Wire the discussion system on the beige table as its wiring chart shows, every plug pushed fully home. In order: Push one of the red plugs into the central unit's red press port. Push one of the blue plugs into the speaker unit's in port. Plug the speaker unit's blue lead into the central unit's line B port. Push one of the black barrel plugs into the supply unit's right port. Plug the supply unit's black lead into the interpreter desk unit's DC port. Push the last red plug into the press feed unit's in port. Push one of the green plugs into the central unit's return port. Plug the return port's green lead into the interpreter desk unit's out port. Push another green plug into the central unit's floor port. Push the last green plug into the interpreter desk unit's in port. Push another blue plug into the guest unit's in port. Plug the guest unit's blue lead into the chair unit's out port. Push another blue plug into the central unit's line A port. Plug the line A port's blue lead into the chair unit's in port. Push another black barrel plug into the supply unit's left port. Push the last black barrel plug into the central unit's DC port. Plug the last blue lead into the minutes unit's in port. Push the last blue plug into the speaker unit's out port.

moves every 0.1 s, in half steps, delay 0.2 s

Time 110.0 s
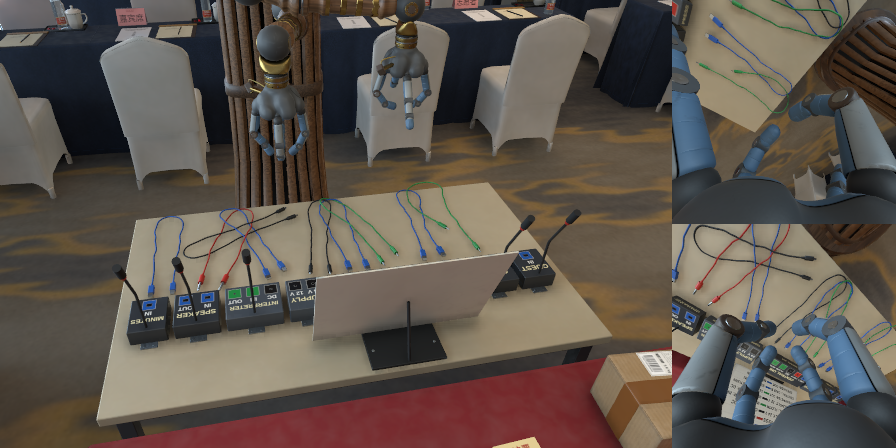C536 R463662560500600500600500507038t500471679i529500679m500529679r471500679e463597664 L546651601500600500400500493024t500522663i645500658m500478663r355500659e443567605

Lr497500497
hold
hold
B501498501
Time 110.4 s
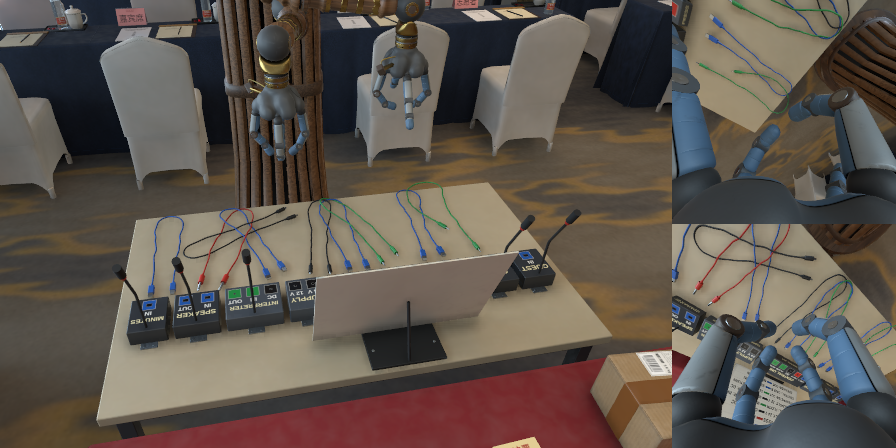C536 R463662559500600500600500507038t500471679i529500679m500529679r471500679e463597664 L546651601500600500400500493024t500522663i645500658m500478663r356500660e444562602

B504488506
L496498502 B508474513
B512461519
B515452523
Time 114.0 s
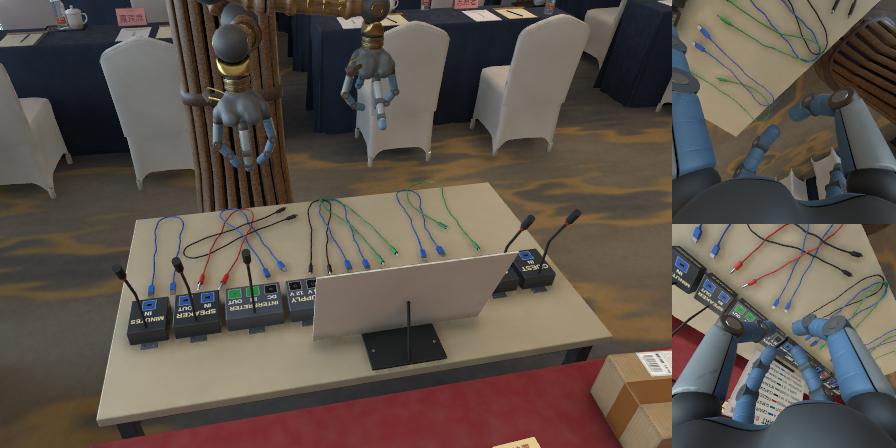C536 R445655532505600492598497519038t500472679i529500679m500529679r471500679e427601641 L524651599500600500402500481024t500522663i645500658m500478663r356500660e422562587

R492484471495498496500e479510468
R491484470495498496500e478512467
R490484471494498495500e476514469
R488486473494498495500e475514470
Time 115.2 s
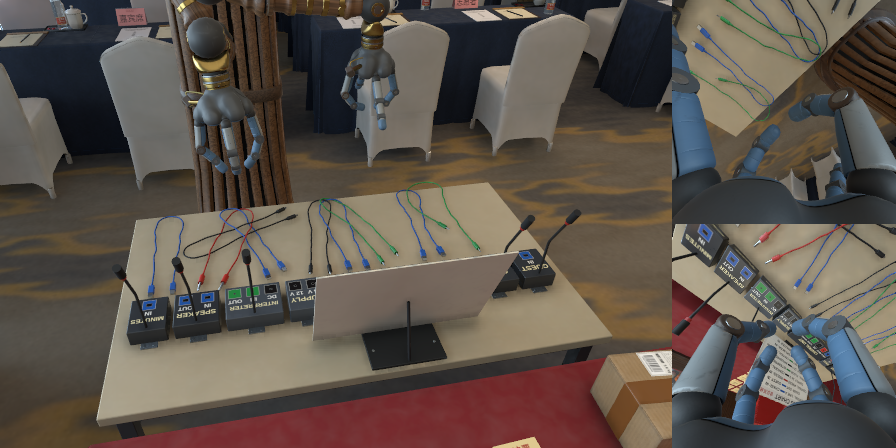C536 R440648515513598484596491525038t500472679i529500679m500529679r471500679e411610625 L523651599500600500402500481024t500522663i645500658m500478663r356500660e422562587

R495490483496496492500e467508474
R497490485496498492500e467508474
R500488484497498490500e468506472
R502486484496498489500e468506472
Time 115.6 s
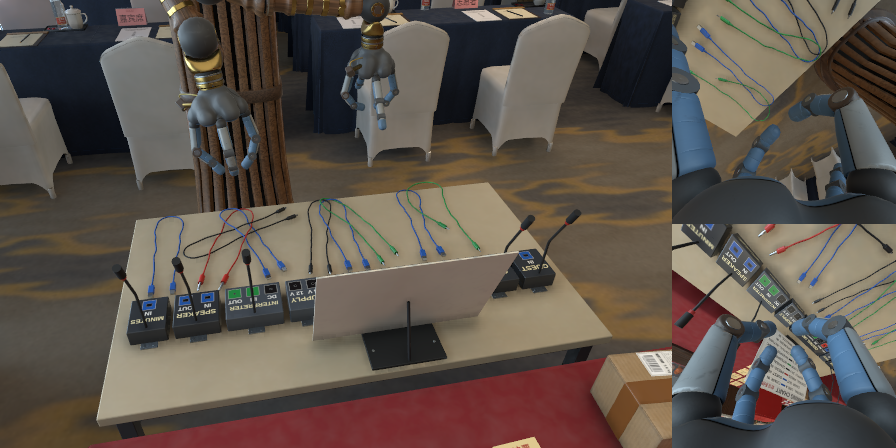C536 R440646510518597482595488528038t500472679i529500679m500529679r471500679e402613618 L523651599500600500402500481024t500522663i645500658m500478663r356500660e422562587

R504482482496500489500e470504474
R505480484497500488500e470502474
R506480487497500485500e469502475
R507480488497500485500e467504477
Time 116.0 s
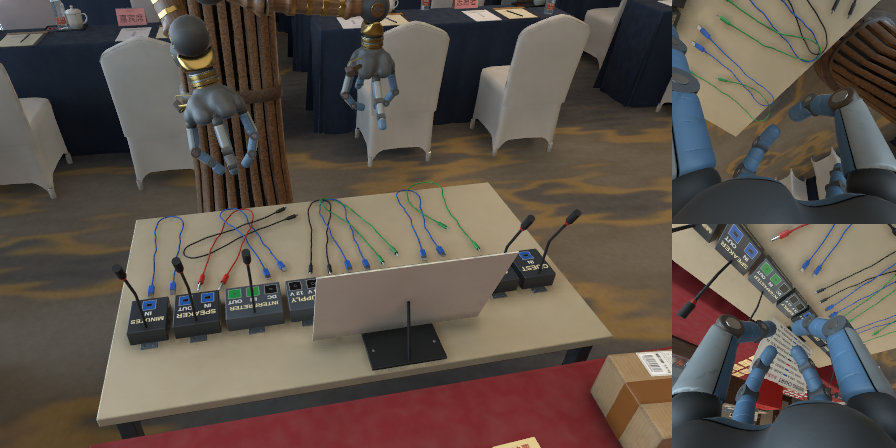C536 R441642506525595480594481529038t500472679i529500679m500529679r471500679e395614613 L523651599500600500402500481024t500522663i645500658m500478663r356500660e422562587

R506480489498500486500e469502475
R506480492498498486500e469502475
R507482495500498487500e466502478
R506486499501500486500e465502480
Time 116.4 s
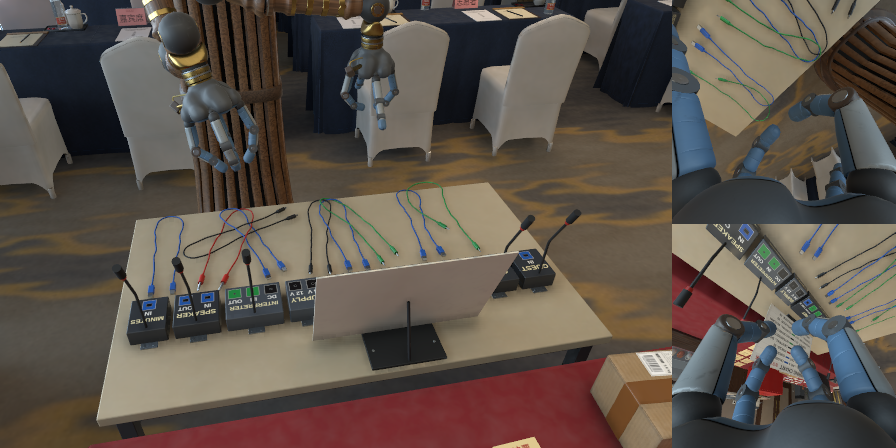C536 R443639503534592478592473529038t500472679i529500679m500529679r471500679e389615610 L523651599500600500402500481024t500522663i645500658m500478663r356500660e422562587

R508488503501500486500e464502481
R507492508503498487500e464502484
R506494512506498487500e464502484
R506496515507498485500e464504484
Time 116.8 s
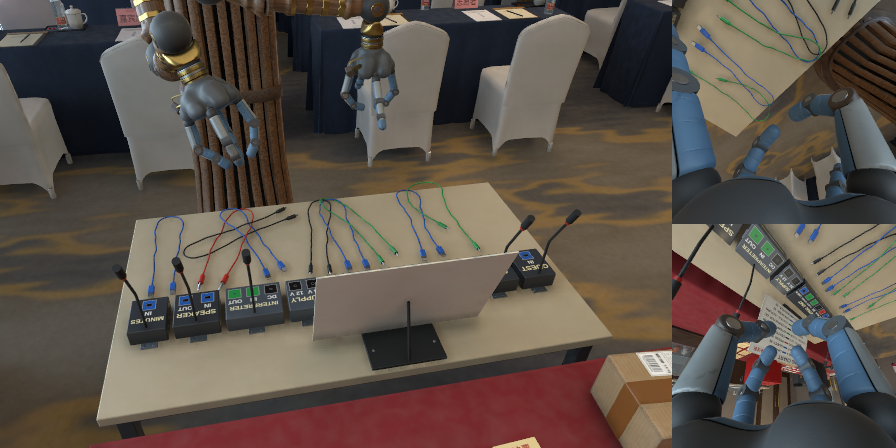C536 R446636503543588480588464530038t500472679i529500679m500529679r471500679e379617606 L523651599500600500402500481024t500522663i645500658m500478663r356500660e422562587

R505498517508498486500e464504487
R504500521508498486500e463502489
R506502525510498487500e463502491
R505504529510496487500e463502491
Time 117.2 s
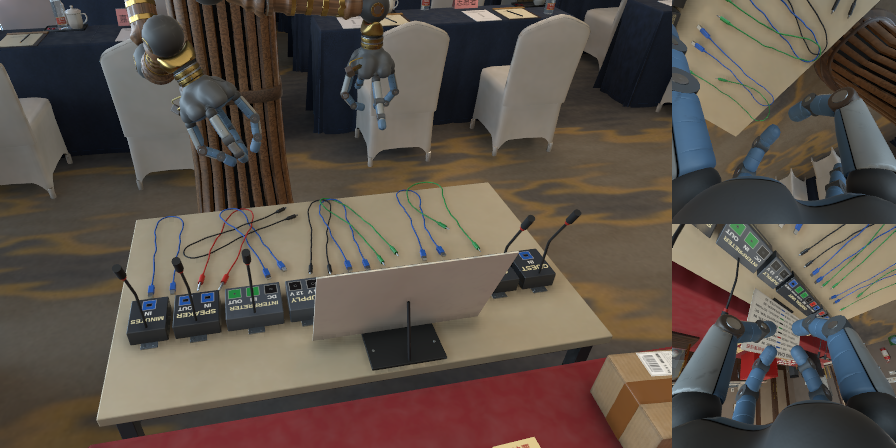C536 R447636507552584485584453528038t500472679i529500679m500529679r471500679e371618605 L523651599500600500402500481024t500522663i645500658m500478663r356500660e422562587

R503502528510496487500e463502491
R502498527511496486500e463500491
R500494526510494487500e465498490
R498490522507494488500e466498488
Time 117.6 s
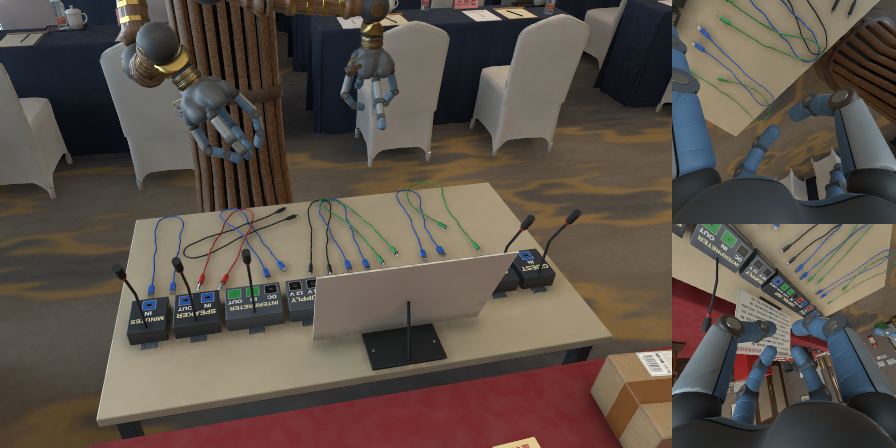C536 R449636513560580493579444526038t500472679i529500679m500529679r471500679e363619604 L523651599500600500402500481024t500522663i645500658m500478663r356500660e422562587

R498484516504492488500e466496486
R493476509501490488500e465492480
R488468503497488488500e463488476
R482462496494486488500e460484473
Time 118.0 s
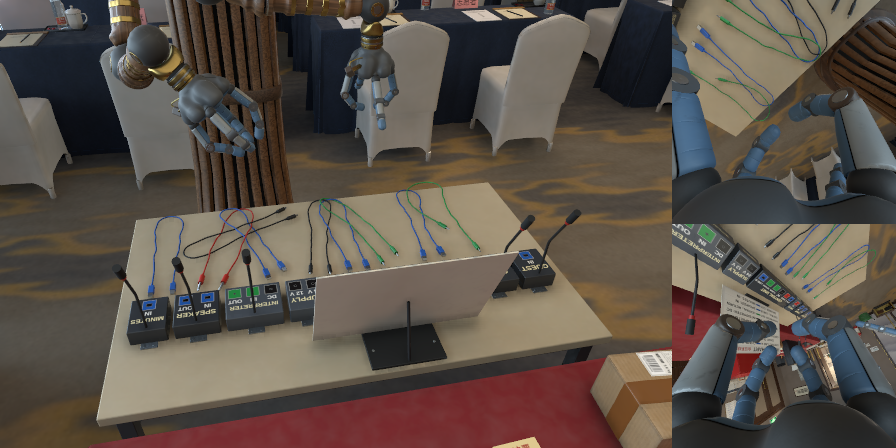C536 R449634516566575498573437528038t500472679i529500679m500529679r471500679e357619603 L523651599500600500402500481024t500522663i645500658m500478663r356500660e422562587

R478460493490486490500e457482471
R473458489487486490500e455480470
R470456489486484492500e452478470
R466458491486484492500e451476472
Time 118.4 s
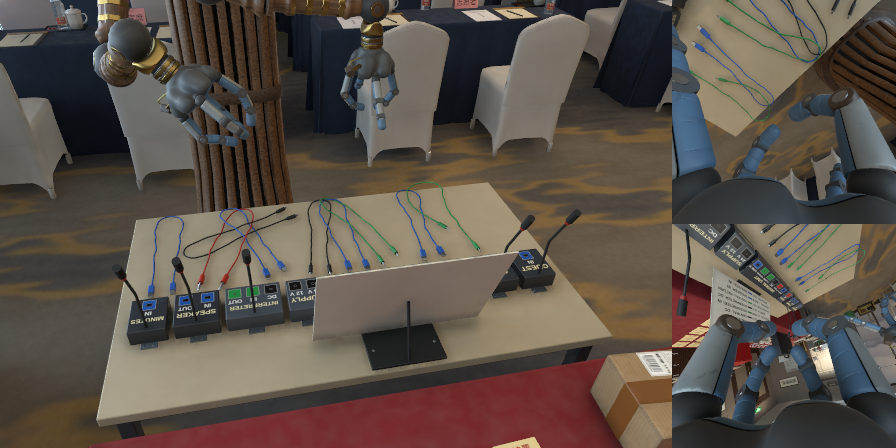C536 R444624515572569500563434540038t500472679i529500679m500529679r471500679e345616598 L523651599500600500402500481024t500522663i645500658m500478663r356500660e422562587

R463464491486484492500e449476475
R461468495487484494500e447476476
R458470498487486494500e445476479
R457474499488486496500e444476484
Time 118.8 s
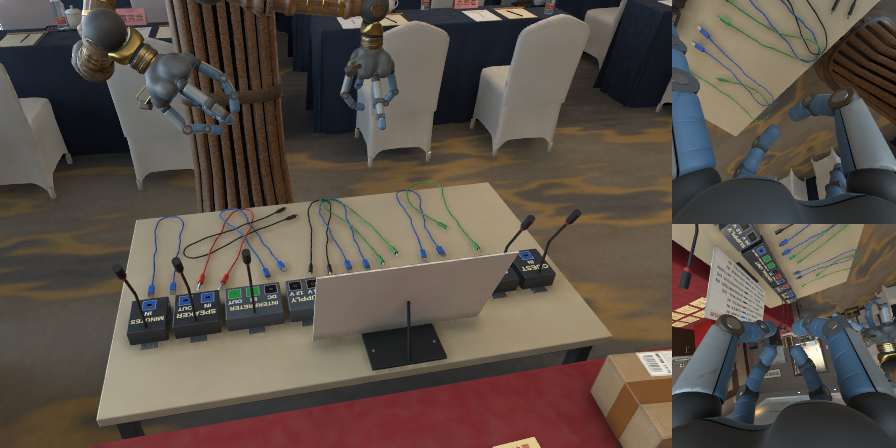C536 R437617513575566502555436553038t500472679i529500679m500529679r471500679e337613594 L523651599500600500402500481024t500522663i645500658m500478663r356500660e422562587

R456478504490486497500e446476485
R455482505491486495500e445476489
R454486507491488495500e444474494
R454488510492488497500e444474497
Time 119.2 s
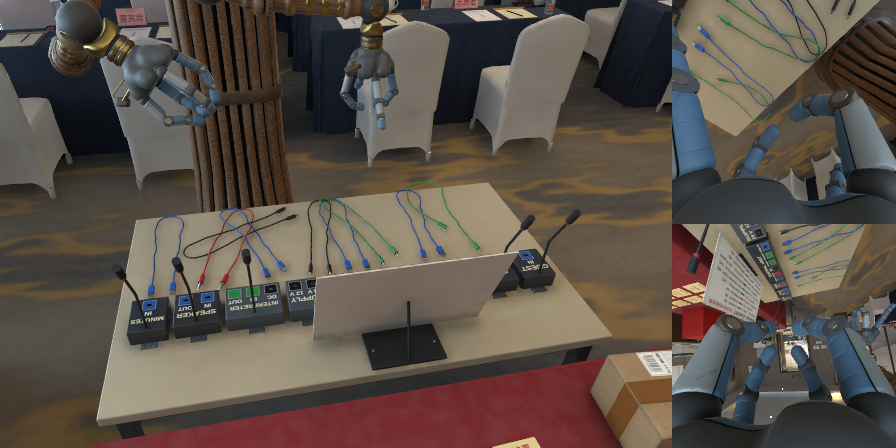C536 R426611513577563504546440565038t500472679i529500679m500529679r471500679e321608592 L523651599500600500402500481024t500522663i645500658m500478663r356500660e422562587

R454492512492488497500e446476498
R455494515494488498500e446476501
R454496517494490498500e448476502
R454500517497490498500e449476506
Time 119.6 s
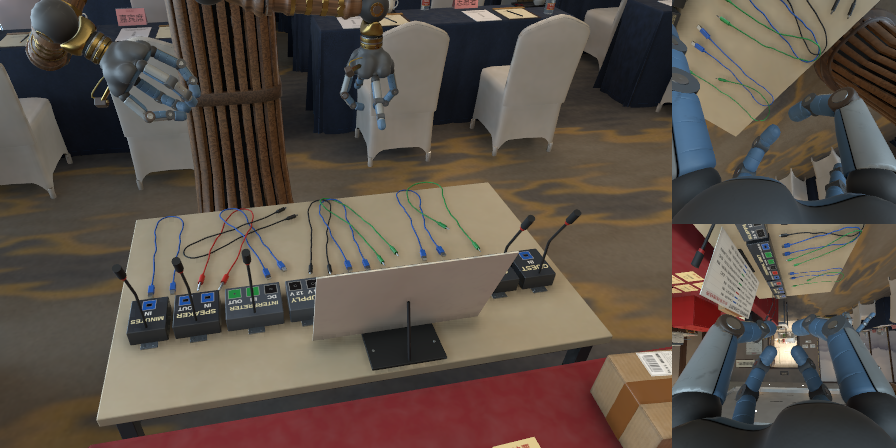C536 R417610514578562506540443572038t500472679i529500679m500529679r471500679e311604593 L523651599500600500402500481024t500522663i645500658m500478663r356500660e422562587

R452502518497490498500e451476507
R454502520497492498500e451476510
R454504522498492499500e452476513
R454504522498492499500e454476512
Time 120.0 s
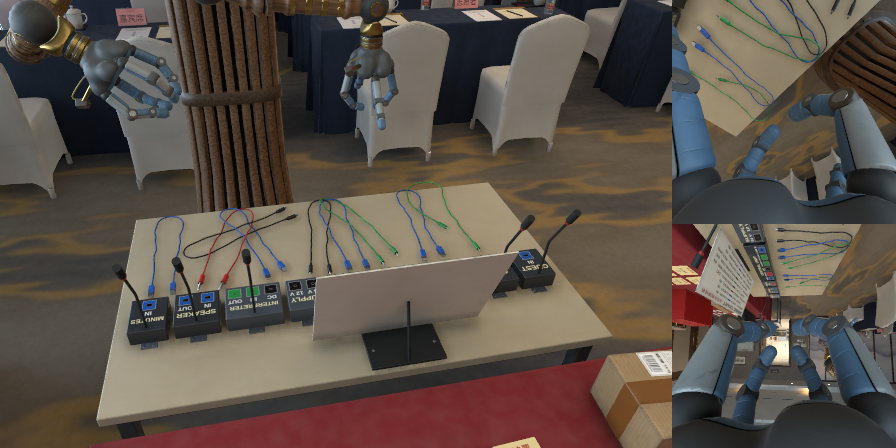C536 R405610519579560509533445576038t500472679i529500679m500529679r471500679e296599597 L523651599500600500402500481024t500522663i645500658m500478663r356500660e422562587

R456506524500494497500e456478517
R457506525500494497500e458478518
R457506525501494498500e461478517
R460508525501496498500e464480517
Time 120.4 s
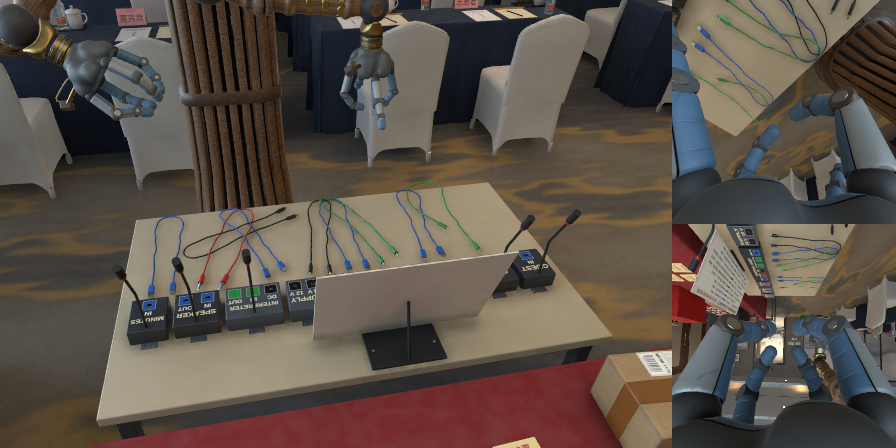C536 R395612523580559512528445578038t500472679i529500679m500529679r471500679e286595602 L523651599500600500402500481024t500522663i645500658m500478663r356500660e422562587

R462508526502496497500e464482520
R462506526502496497500e467482520
R463506524501498496500e470482519
R467506525e471482520
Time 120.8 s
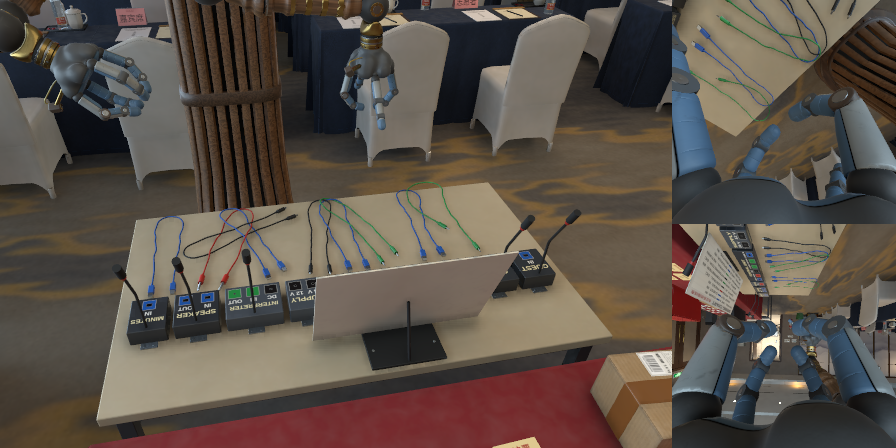C536 R385614529581557515525443578038t500472679i529500679m500529679r471500679e278591608 L523651599500600500402500481024t500522663i645500658m500478663r356500660e422563587

R467506525501498498500e475482519
R467506525502498497500e476484517
R471506523502498497500e478486518
R474504523502498497500e479486517
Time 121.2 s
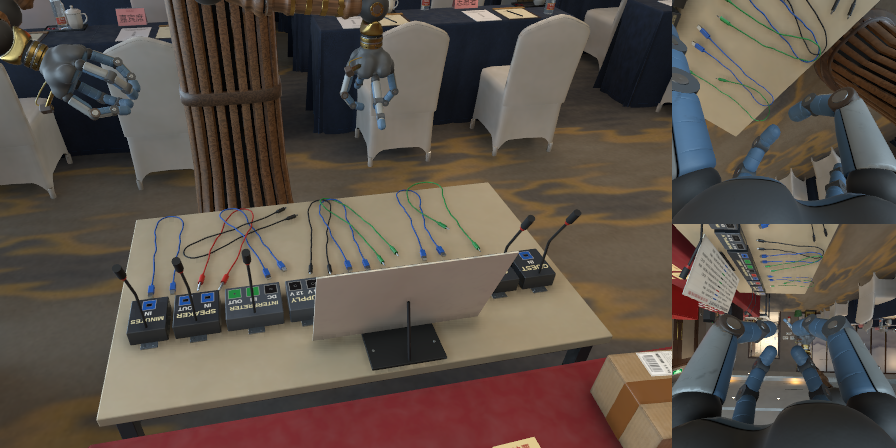C536 R378615534583554516523442578038t500472679i529500679m500529679r471500679e271588615 L523651599500600500402500481024t500522663i645500658m500478663r356500660e422562587

R474504523e482486516
R475504521501500498500e482488516
R478502521502500497500e483488515
R480504519502500497500e487490513
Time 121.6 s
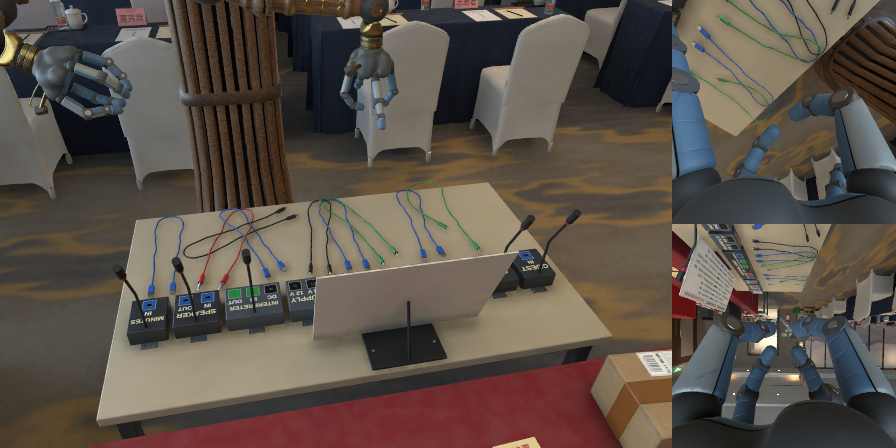C536 R372617538584552517522441578038t500472679i529500679m500529679r471500679e266585620 L523651599500600500402500481024t500522663i645500658m500478663r356500660e422563587

R482502516e489490511
R485502516501500498500e490490510
R488502516e491492508
R489502514501500498500e492494507
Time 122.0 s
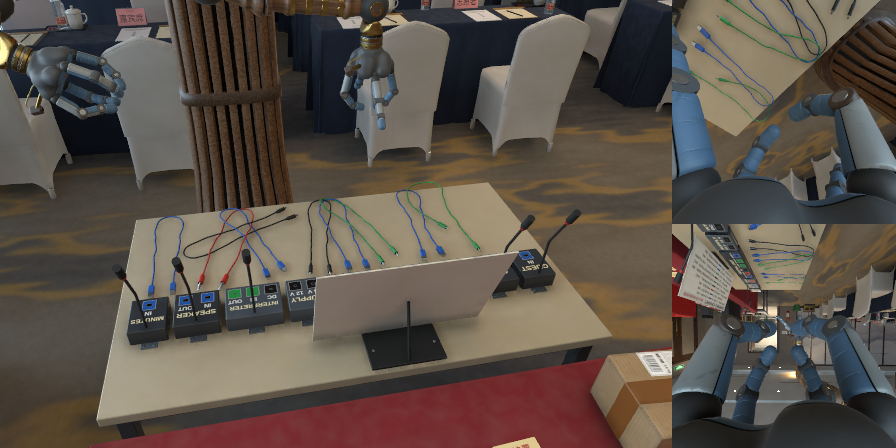C536 R367617541585550517521439577038t500472679i529500679m500529679r471500679e263583624 L523651599500600500402500481024t500522663i645500658m500478663r356500660e422562587

R491500511e495494503
R493500509501500498500e498496503
R495500509e499498502
R497500508e497498500
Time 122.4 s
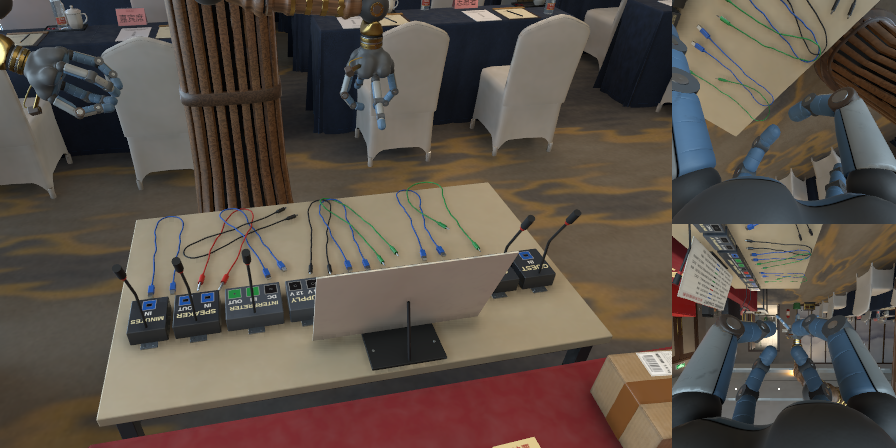C536 R365618543586549517520438576038t500472679i529500679m500529679r471500679e261582627 L523651599500600500402500481024t500522663i645500658m500478663r356500660e422562587

R498498506500500500500e498498499
Re501498496
hold
hold
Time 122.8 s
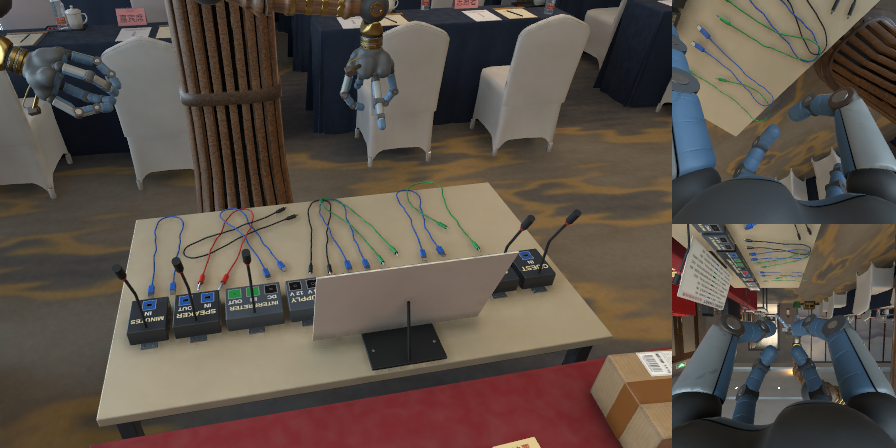C536 R364618544586548517520438576038t500472679i529500679m500529679r471500679e261582628 L523651599500600500402500481024t500522663i645500658m500478663r356500660e422562587

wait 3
R505498504
R506500502
hold
R503498502
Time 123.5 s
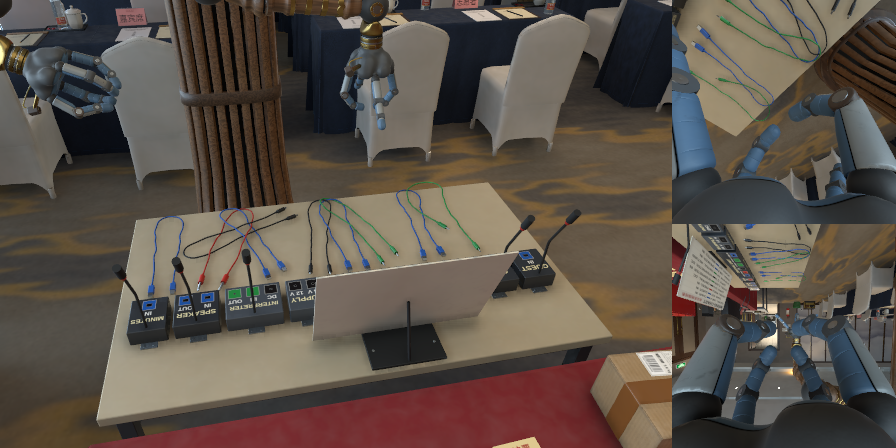C536 R364618544586548517520438576038t500472679i529500679m500529679r471500679e261582628 L523651599500600500402500481024t500522663i645500658m500478663r356500660e422562587

hold
R502498504
hold
L500498500
L500498497
L501498493501502498500
L500496490e488506509
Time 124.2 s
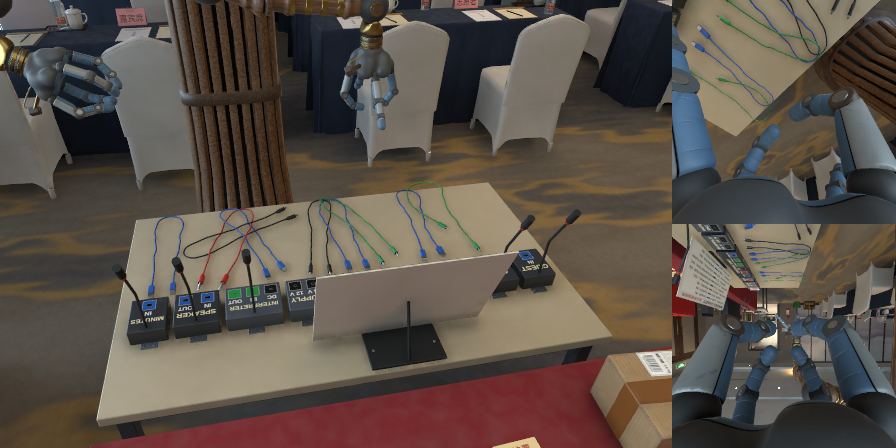C536 R364618544586548517520438576038t500472679i529500679m500529679r471500679e261582628 L523650599500600500402500481024t500522663i645500658m500478663r356500660e422562587

L499494489501502498500e487508510
L498494486500504497500e485504509
L496494482500504497500e484504510
L495492481501504498500e482506514
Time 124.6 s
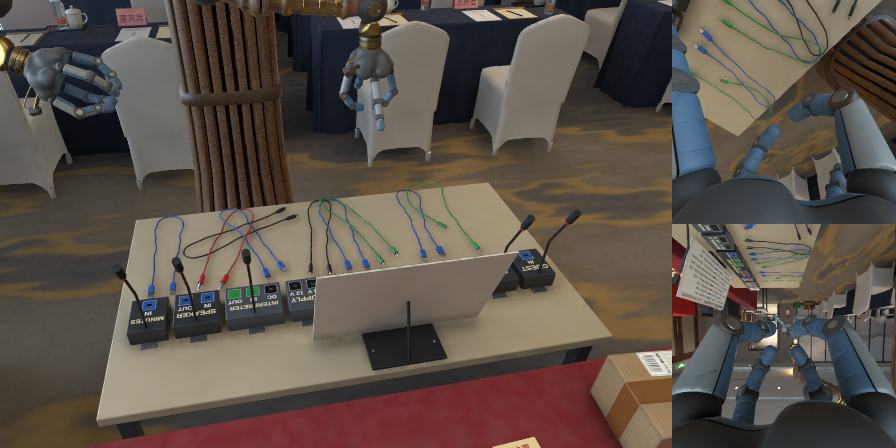C536 R364618544586548517520438576038t500472679i529500679m500529679r471500679e261582628 L522650596501600501402502482024t500522663i645500658m500478663r356500660e419563589

L495490478502504497500e480506515
L493490474501506496500e478504515
L491490470501506496500e474506517
L489488466501506496500e474510520
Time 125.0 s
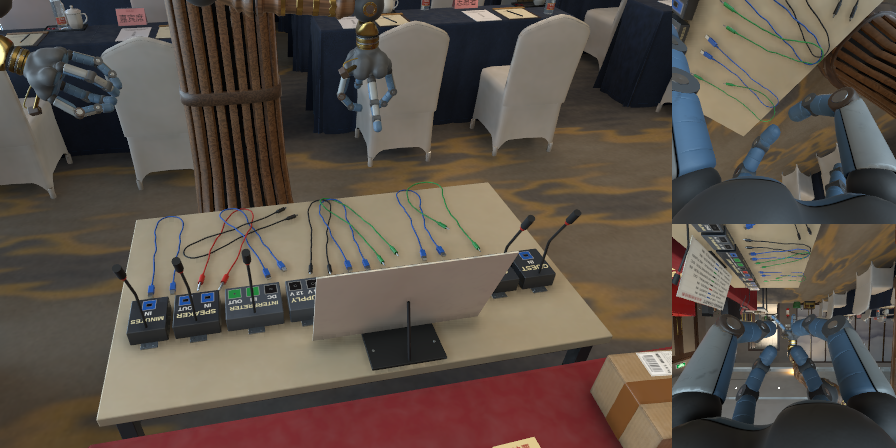C536 R364618544586548517520438576038t500472679i529500679m500529679r471500679e261582628 L521648591504600502401504485024t500522663i645500658m500478663r356500660e416564591

L484486465502508494500e471510523
L481484462501508493500e470508525
L478484460501508493500e472508526
L476482456501508493500e471510528
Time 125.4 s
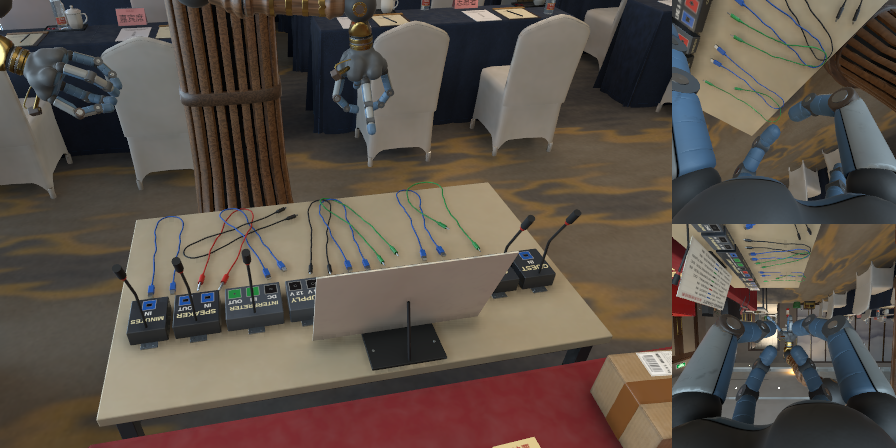C536 R364618544586548517520438576038t500472679i529500679m500529679r471500679e261582627 L518645582509600504401509491024t500522663i645500658m500478663r356500660e409567597

L472482452501508493500e471512530
L467480451502510491500e468514534
L462476447500512490500e469514536
L458472444500512487500e469516539
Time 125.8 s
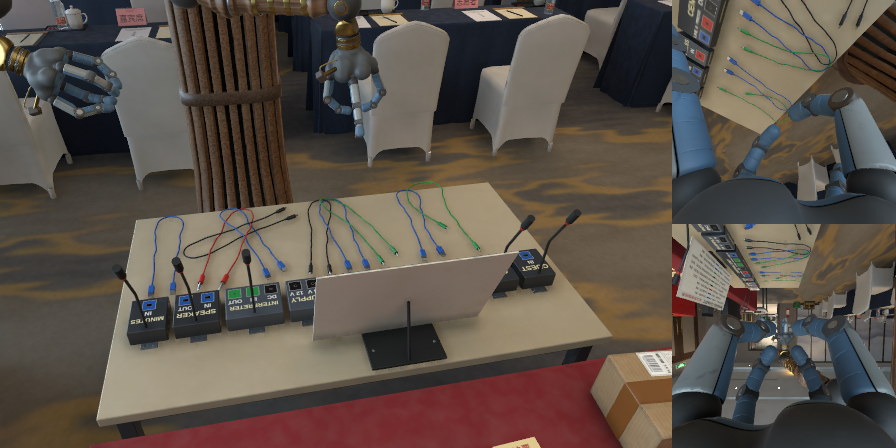C536 R364618544586548517520438576038t500472679i529500679m500529679r471500679e261582627 L512641572515599504401515498024t500522663i645500658m500478663r356500660e402569604

L452468439498512486500e469518542
L448462433500514484500e475526544
L452458432501516483500e486532540
L466460437500514480500e499536530
